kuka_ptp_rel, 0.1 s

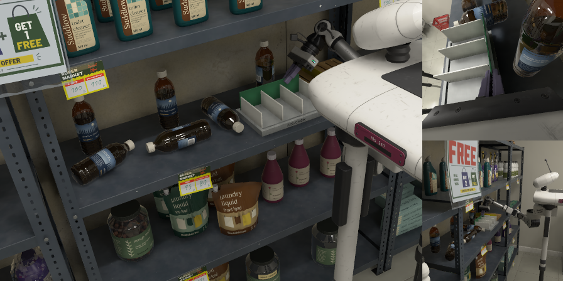R joints 58 84 -62 70 -58 100 -67, 795 -112 1074, 1 75 -66, 100 -1 0, 3. Torso joints 624. Base. Camera -581 787 1881, 78 -32 -54, -44 -89 -10

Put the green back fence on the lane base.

GRIP(21.3)
